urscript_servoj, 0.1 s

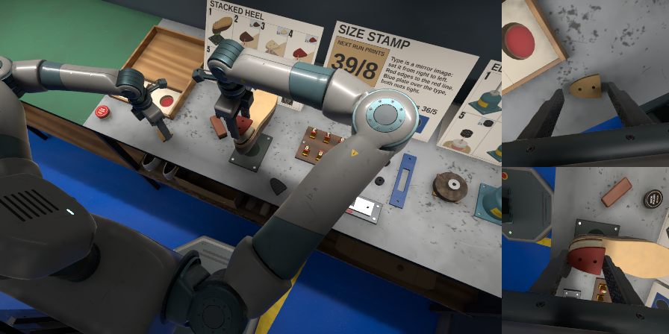R joints 110 27 -99 112 -73 84 -4, 520 -77 226, 0 0 -100, 100 -6 0, 61. L joints 90 51 -105 120 83 -77 -134, 512 260 35, 0 0 -100, -40 -91 0, 78. Torso joints 665. Camera 112 -326 991, 35 21 -91, 36 -93 -7
servoj([1.9262, 0.4765, -1.7266, 1.9623, -1.2756, 1.4617, -0.0681]) # right
rq_move(134) # right
servoj([1.5767, 0.8952, -1.8304, 2.0928, 1.4434, -1.3489, -2.3457]) # left
rq_move(100) # left
set_torso([0.665])

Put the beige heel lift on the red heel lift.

servoj([1.9241, 0.4760, -1.7278, 1.9625, -1.2780, 1.4600, -0.0670]) # right
rq_move(156) # right
servoj([1.5717, 0.8944, -1.8326, 2.0902, 1.4388, -1.3448, -2.3508]) # left
